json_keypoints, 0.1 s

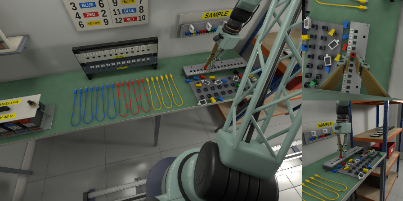R 666 -355 928, 0 14 -99, 100 0 0, 20. Base. Camera 48 195 1579, 53 -12 -84, -22 -98 0
{"arm": {"points": [665.6, -371.7, 1047.0, 645.6, -355.1, 928.1, 686.1, -355.0, 928.2]}, "base": [0.0, 0.0, 0.000]}

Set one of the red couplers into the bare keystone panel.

{"arm": {"points": [665.6, -371.5, 1038.4, 649.3, -355.1, 919.5, 682.4, -355.0, 919.6]}, "base": [0.0, -0.1, 0.000]}
